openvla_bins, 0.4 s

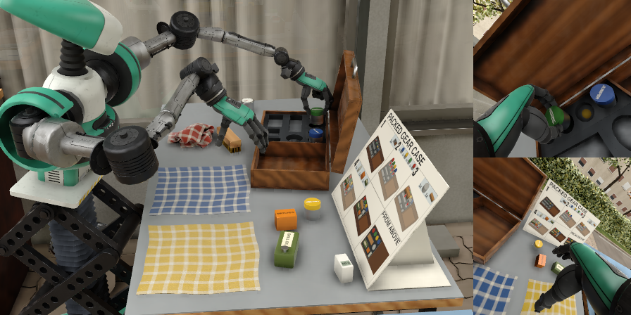R 12 -36 1497, 3 89 46, 98 7 -19, 96, tips 15 -12 123, 21 106 124, 4 106 125, -13 107 122, -28 104 102. L 272 -160 1967, 13 88 45, -98 5 18, 37, tips 15 -20 124, 24 -70 125, 6 -72 125, -10 -43 56, -22 -42 51. Base. Camera 1702, -3 -89 -46

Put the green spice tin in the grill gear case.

128 128 128 128 128 128 255 128 128 128 128 128 128 128 128 128 128 128 128 128 128 128 127 131 130 128 128 128 58 128 128 128 128 128 128 128 128 128 128 128 128 128 128 128 128 128 128
